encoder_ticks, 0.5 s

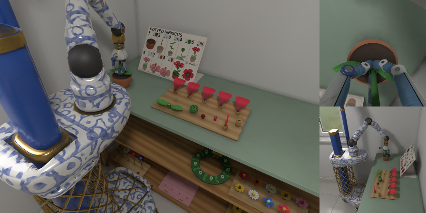R joints -52 47 -30 105 39 41 -82, 446 228 93, -6 3 -100, 16 99 2, 12, tips 0 -6 147, 7 5 147, -24 13 146. Torso joints 582. Camera -336 -548 669, 67 43 -61, 54 -84 0
1455,2579,1705,3246,2488,2517,1112,12,0,-6,147,7,5,147,-24,13,146,582

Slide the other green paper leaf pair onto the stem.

1456,2580,1705,3245,2488,2518,1112,42,0,-26,147,22,13,146,-36,21,147,582
